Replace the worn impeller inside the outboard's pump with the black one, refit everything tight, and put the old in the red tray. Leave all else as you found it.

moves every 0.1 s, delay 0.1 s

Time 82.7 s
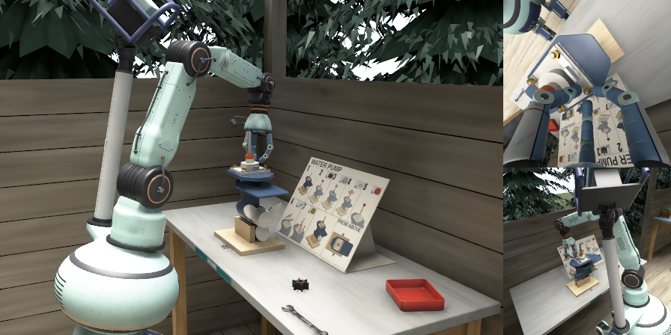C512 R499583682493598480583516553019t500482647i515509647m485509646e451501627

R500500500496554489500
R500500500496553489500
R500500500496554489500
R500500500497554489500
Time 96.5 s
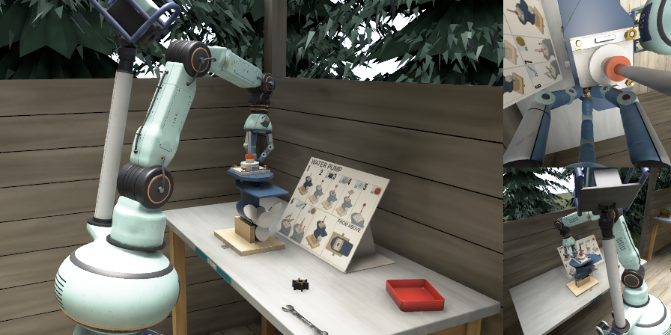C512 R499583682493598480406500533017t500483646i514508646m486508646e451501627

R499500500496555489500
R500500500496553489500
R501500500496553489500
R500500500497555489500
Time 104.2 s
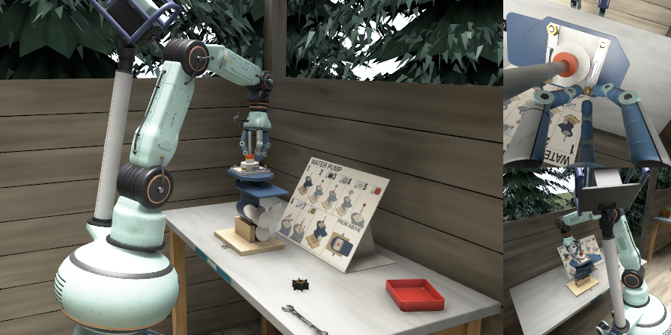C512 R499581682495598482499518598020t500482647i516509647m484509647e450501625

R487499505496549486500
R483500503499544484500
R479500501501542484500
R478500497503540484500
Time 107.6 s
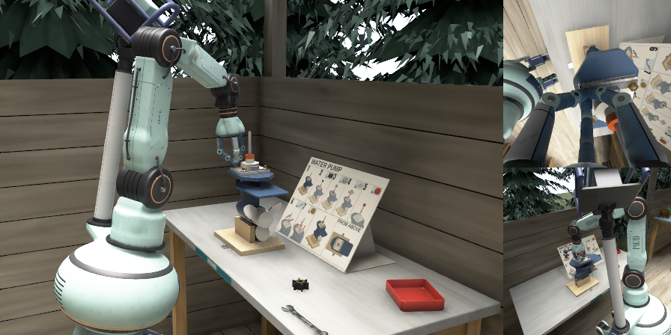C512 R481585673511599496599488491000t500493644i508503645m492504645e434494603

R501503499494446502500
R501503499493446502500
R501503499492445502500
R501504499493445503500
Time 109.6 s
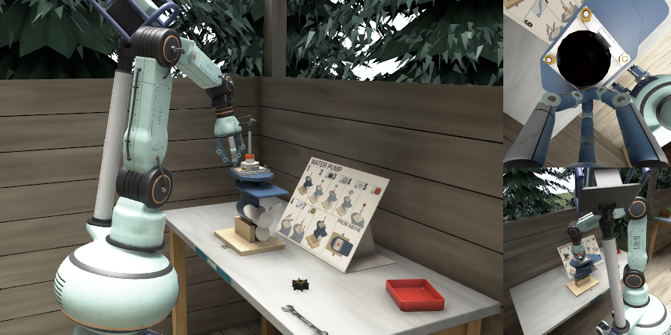C512 R481584673518598494432508427000t500495642i508504646m493505645e434494602

R502505500498494500500
hold
hold
R502504499t500502500i491494494m509495495
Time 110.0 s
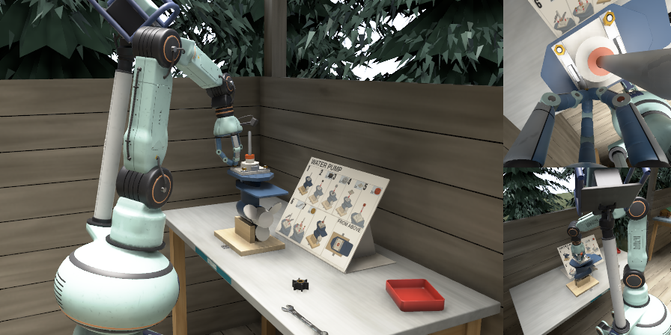C512 R481584673518598494446505416000t500495642i507505646m493505645e434494602

R502502499500503499500t500496502i497498497m502498498
R501500500504522497500t500490503i505503500m495503500
R500498500508543496500t500488504i508504502m493504502
R500498501509552495500i508504502m492504502
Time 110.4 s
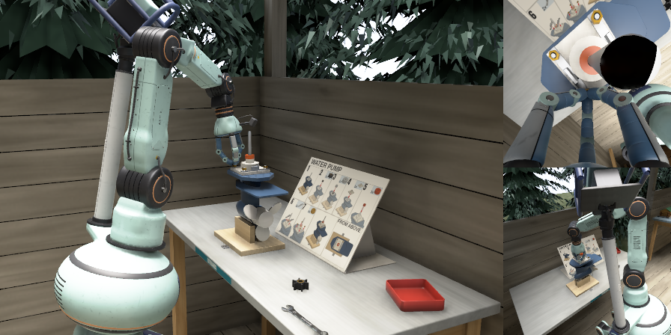C512 R481584673519598494428509431006t500489645i509505645m490506645e434494602

R500499501510554495500m495502501
R500500500511555496500i502501500m498501500
R500500499511555496500
R500500500511555496500
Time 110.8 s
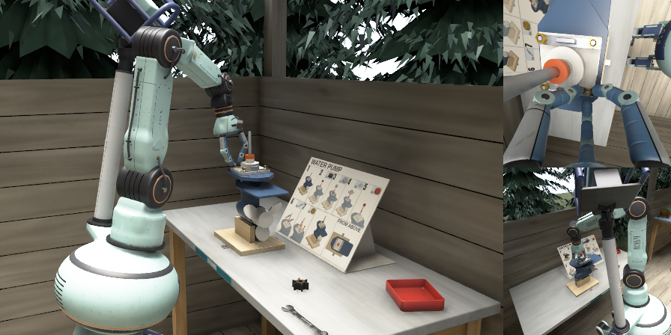C512 R481583673519598493402520507019t500483647i515508646m484509646e434494602

R500500501511555496500
R500500500511554496500
R500500500511554496500
R500500500511554496500
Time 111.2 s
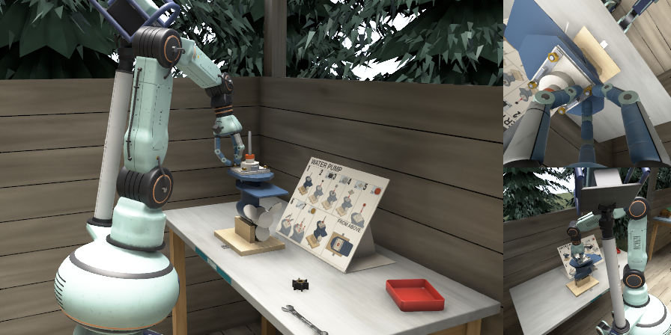C512 R481583673519598493442517580019t500483647i515508646m485509646e434494602

R500500500511554496500
R500500500511554496500
R500500500511555496500
R500500500511555496500
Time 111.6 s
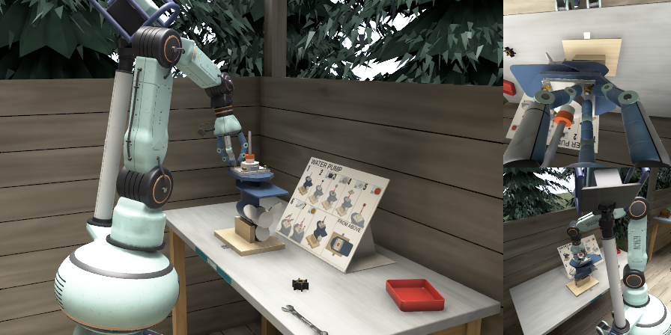C512 R481583673520598493520502598019t500483647i515508646m485509646e434494602

R500500500511555496500
R500500500511554496500
R500500500511554496500
R500500500511555496500
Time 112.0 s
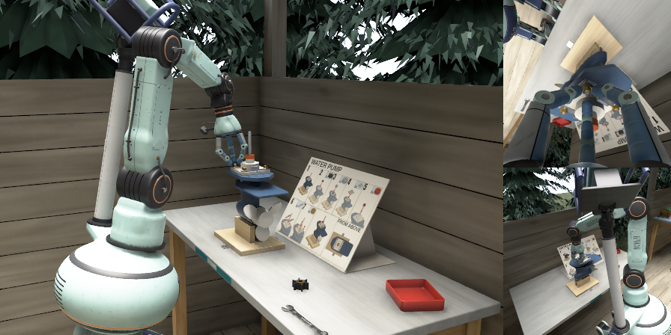C512 R481583673520598493585486550019t500483647i515508646m485509646e434494602

R500500500511555496500
R500500500511555496500
R500500500511555496500
R500500500511554496500
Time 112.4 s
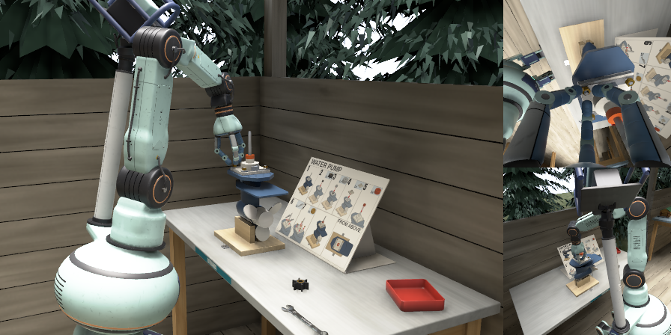C512 R481583673519598493592480468019t500483647i515508646m485509646e435494602

R500500500511554495500
R500500500511554495500
R500501500511555497500
R501504499511553501500
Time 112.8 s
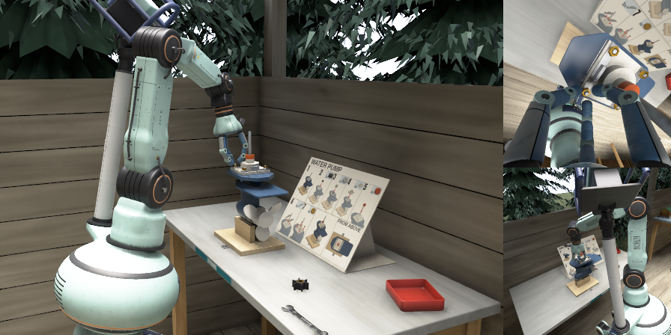C512 R481583673519598493528488405019t500483647i515508646m485509646e434494602

R502507499510549504500
R502506499507531504500i501501501
hold
Ri504501502
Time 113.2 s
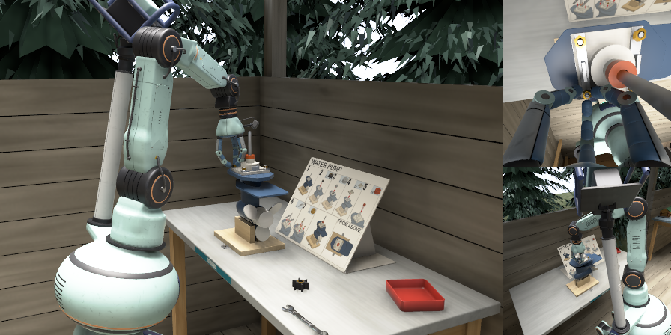C512 R481585673511599496481498402017t500483647i512508645m485509646e434494603

Ri505502502
Rt500506500i499499502m504498501
Ri498498501m504498500
Rt500506500i497497501m504497500
Rt500500499i500499500m505497500
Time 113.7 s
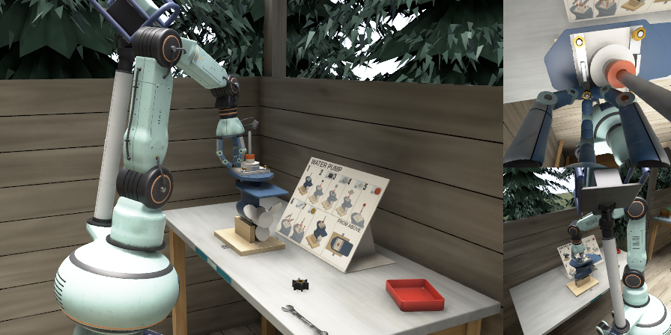C512 R481585673512599496482498402012t500486648i511508647m487508647e434494603

Rt500505497i496496497m505497497
Rt500510495i490493494m510494494
R500501501499496500500t500513494i486491491m514492491
R500500500497477501500i487492492
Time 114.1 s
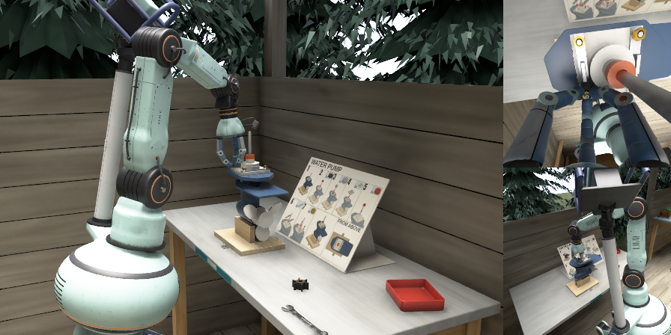C512 R481585673511599496483498402009t500487647i510506646m488507646e434494603

R501500500495457502500
R501501500494447503500
R501502500494444503500
R501502499493443503500
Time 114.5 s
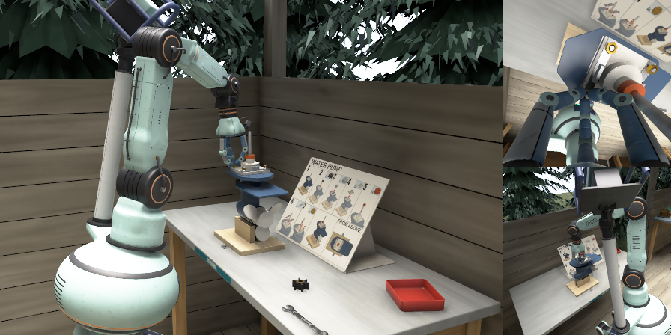C512 R481585673511599496545491411007t500489646i507506644m485502647e434494603

R501502499493444502500
R501502499493444503500
R502502499494445503500
R502503499494444503500
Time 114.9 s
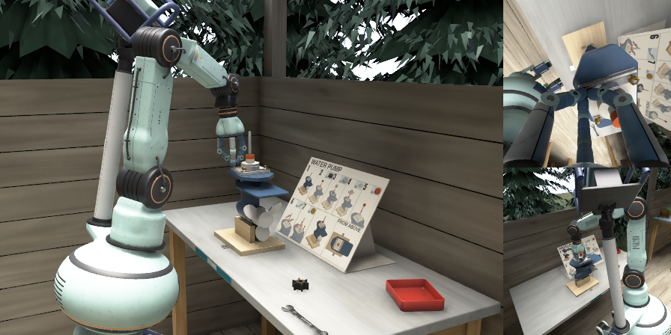C512 R481585673511599496596488474003t500492645i507505645m489499644e434494603

R502503499493444502500t500505498i491494494m512500495
R501504500493443502500i490494494
R501504500493444503500
R501504500493445503500m511498494
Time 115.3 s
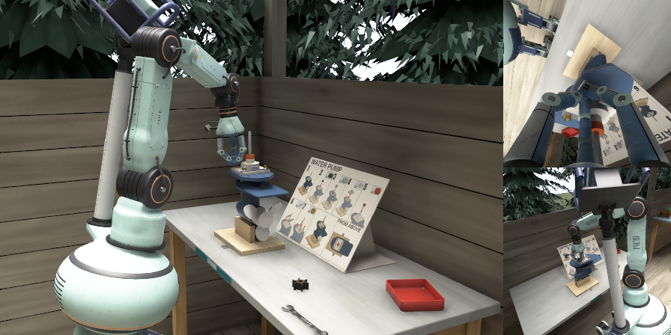C512 R481584673511599496583492555000t500493644i508504644m491501644e434494603

R501504500493444502500
R501504499493444502500
R501504499493444503500
R502504499493444503500
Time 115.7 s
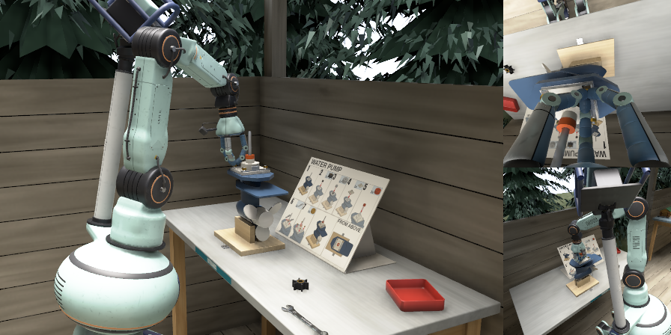C512 R481584673511599496504503600000t500493644i508504644m491501644e434494603

R502504499493444502500
R501504499493444502500
R502504499493443502500
R502504499493444502500
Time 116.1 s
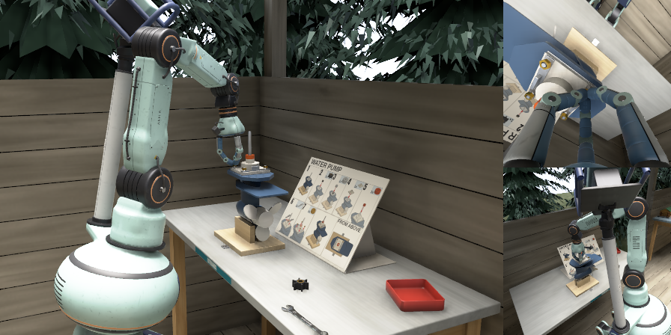C512 R481584673511599496437510577000t500493644i508504644m491502644e434494603

R502504499493444502500
R502504500493443503500
R501504500492444502500
R501504500490444499500
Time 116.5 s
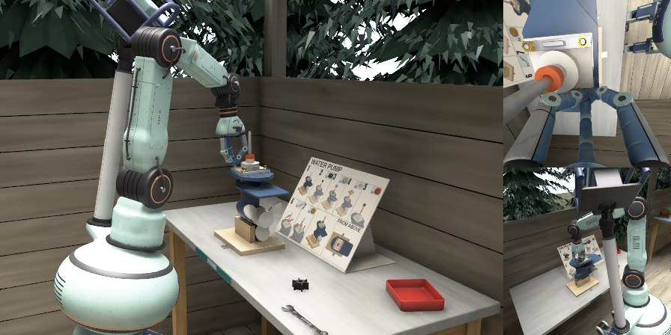C512 R481584673511599496401511502000t500494644i508504645m491502644e434494603

R500505500489446496500
R501505500490446498500
R502505499490449502500
R502505499494468502500
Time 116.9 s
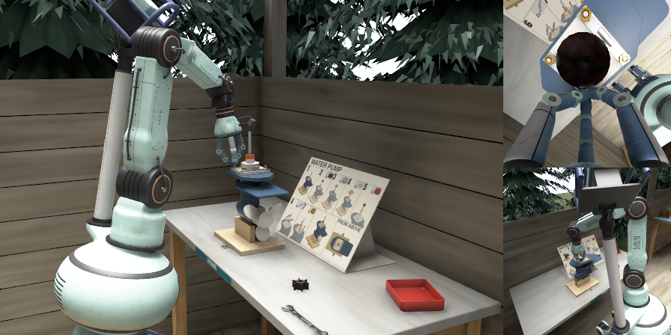C512 R481584673518598494431508428000t500494644i508504645m491503643e434494602

R502505499498488501500
hold
R502505499499500500500
hold
Rm510497496
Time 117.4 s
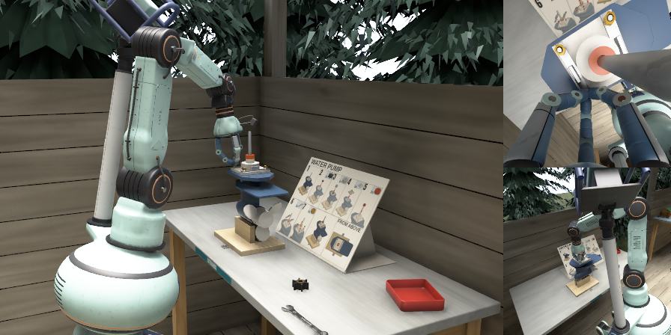C512 R481584673518598494446505416000t500494644i508504645m491503643e434494602

R502503499t500501499i494497496m506499498
R502502499500504499500t500494501i501501499m499503501
R501500500503522497500t500489502i507504501m494506503
R500498500507542495500i508505502m494506503
R500498500510553495500t500494502m493506504
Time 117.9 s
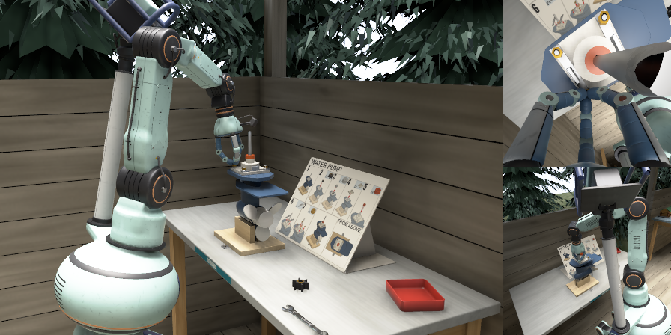C512 R481584673518598494435507424006t500489645i509505644m490504644e434494602

R500499500511555496500i503502501m497502502
R500499500511555496500
R500500500510554496500m501500499
R500500500511555496500
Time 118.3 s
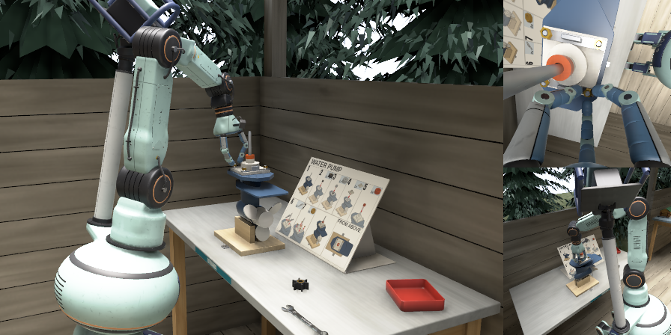C512 R481583673519598493402519497020t500483647i515509646m484509647e434494602

R500500500511555496500
R500500500511554496500
R500500500511555496500
R500500500511555496500
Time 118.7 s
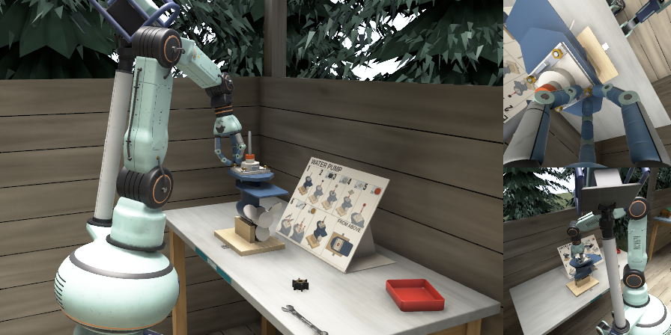C512 R481583673519598493434518573019t500483647i515509646m485509646e434494602

R500500500511555496500
R500500500511555496500
R500500500511554496500
R500500500511555496500
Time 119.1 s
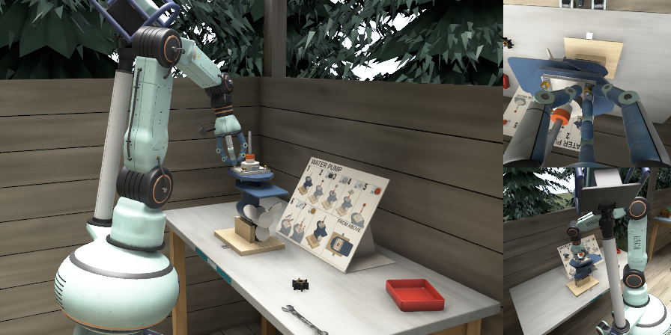C512 R481583673520598493510505599019t500483647i515509646m485509646e434494602

R500500500511555496500
R500500500511555496500
R500500500511554496500
R500500500511554496500
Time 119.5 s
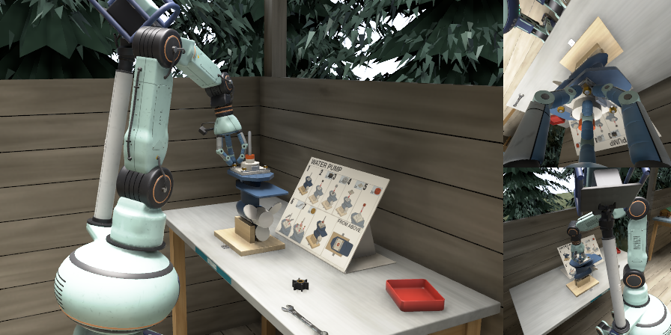C512 R481583673519598493580488558019t500483647i515509646m485509646e434494602

R500500500511554496500
R500500500511554496500
R500500500511555496500
R500500500511555496500
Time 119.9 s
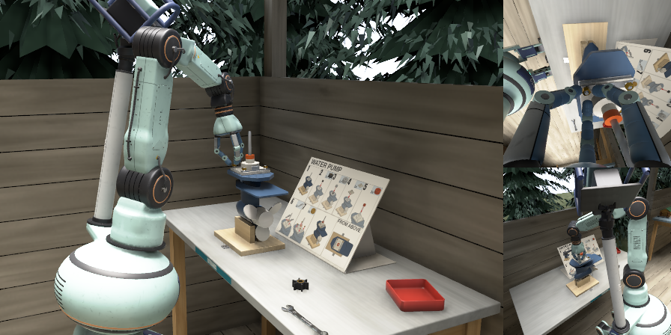C512 R481583673519598493593480469019t500483647i515509646m485509646e434494602

R500501500511555495500
R500501500511554495500
R500501500511555497500
R501503500511554501500
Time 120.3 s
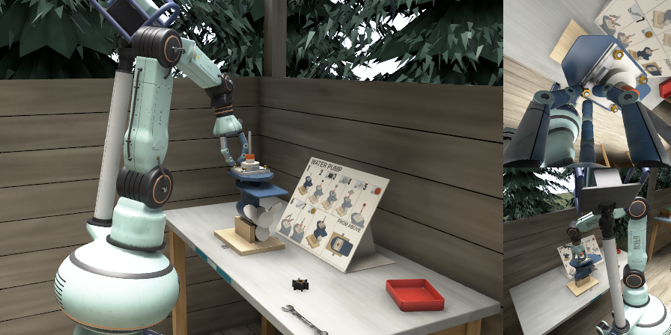C512 R481583673520598493547484413019t500483647i515509646m485509646e434494602

R502506499510549505500
R502505499506530504500
hold
R500501500501501500500i503501502
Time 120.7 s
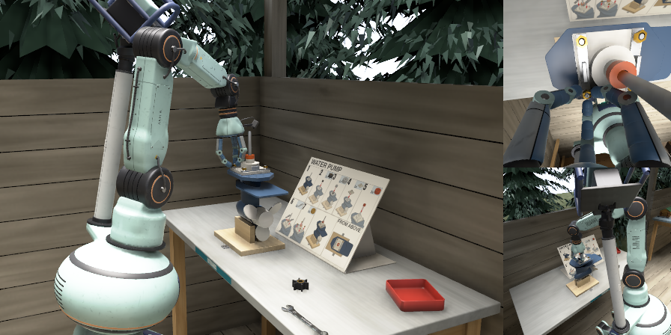C512 R481585673511599495483497402017t500483647i513508645m485509646e434494603

Ri504501502
Ri504501502
Rt500505500i498498501m503497500
hold
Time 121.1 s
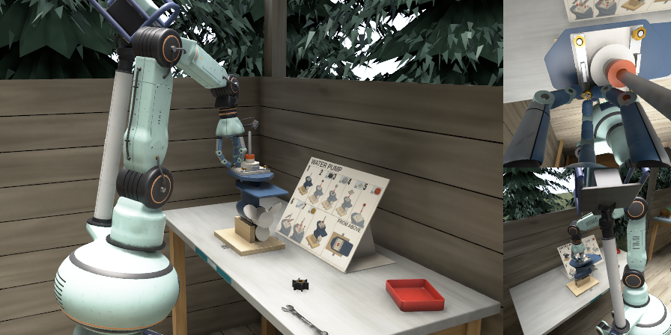C512 R481585673511599496482498402017t500484647i513509647m486509646e434494603

Rt500506500i496497500m503498500
Rt500501499i500499499m504498500
Rt500503498i497497498m503499499
Rt500507496i491494495m508496496
Rt500511495i487492493m511494493
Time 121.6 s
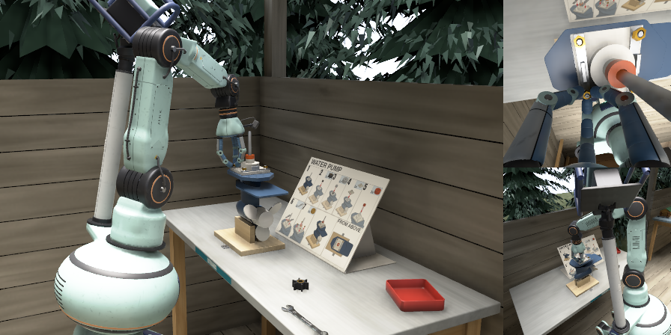C512 R481585673511599496482498402012t500486647i512507647m488507647e434494603

hold
R500500500499496500500m511493493
R501500500497477501500
R501500500495457502500i488493493
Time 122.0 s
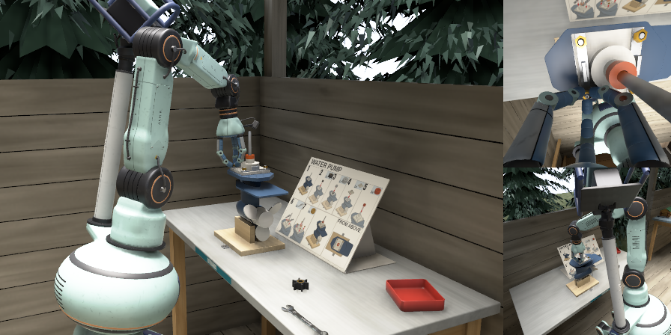C512 R481585673511599496489497401009t500488646i510507646m489506646e434494603

R500500500494448503500t500510495i490491493m513493493
R501501500494445503500t500511494i493490494m515495492
R501502500494445503500t500510495i496491497m516498493
R501502500494445502500t500508496i495493497m513500495
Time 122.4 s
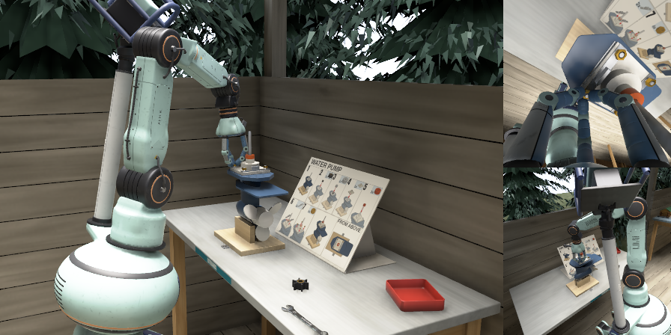C512 R481585673511599496562490422009t500488646i506508644m485500646e434494603

R501502500494445502500t500506497i497494498m511503496
R501503500493445503500t500505498i498495499m502502500
R501503500493446503500
R501503500493445503500m501500500
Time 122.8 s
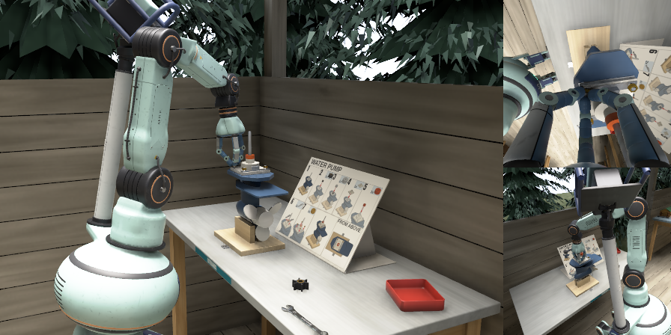C512 R481585673511599496599488495005t500487646i506507644m490502644e434494603

R501503499494445503500
R501503499494445503500
R501503499493446502500t500507497i498496499m501499500
R501503499493444502500
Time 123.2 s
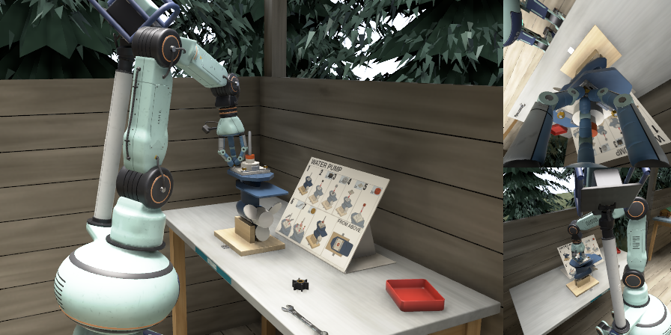C512 R481584673511599497571494570006t500487647i506507645m490502644e434494603

R501503499493445503500
R502503499493444503500
R502504500493445502500
R502504500493445502500
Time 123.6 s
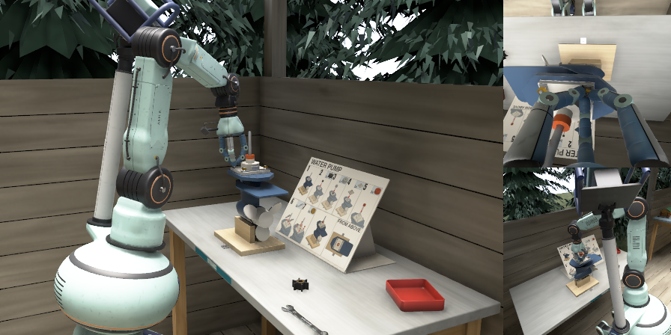C512 R481584673511599496495504600005t500488646i506508645m490501644e434494603

R502504500493445502500t501506497i497495498
R502504500493445502500
R501504500493445503500
R501504500493444503500t500501500i498493498m504503499
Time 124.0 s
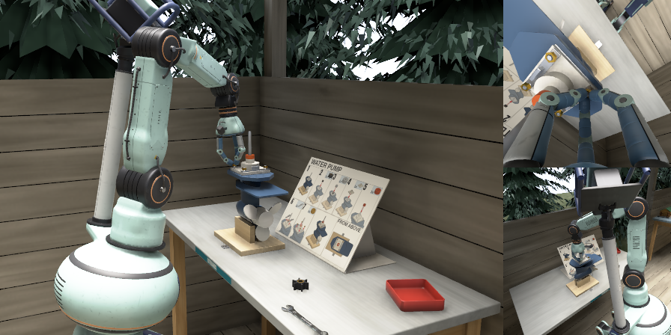C512 R481584673511599496423511563003t500492644i506509645m490501644e434494603

R501504499493445502500
R501504499493444502500
R501504500491446499500
R501504500489446496500
